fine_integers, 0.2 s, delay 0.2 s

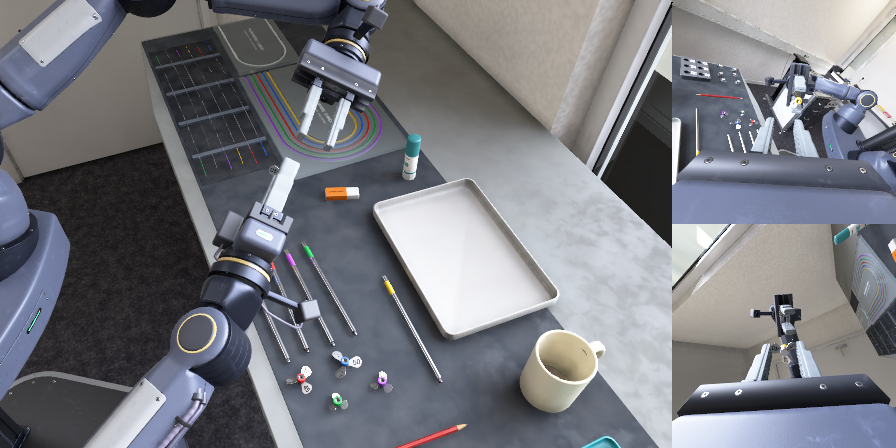R 529 198 278, 10 97 21, -40 23 -89, 35. L 551 286 277, -8 -94 -33, -91 -7 41, 28. Camera 690 -293 777, -12 65 -75, 98 20 1
52871,19808,27782,-13197,3608,2838,3516,55071,28644,27655,16259,-11202,6911,2781

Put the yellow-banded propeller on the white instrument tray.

52876,19826,27779,-13181,3604,2837,2924,53502,26026,29057,15057,-10706,7324,2781
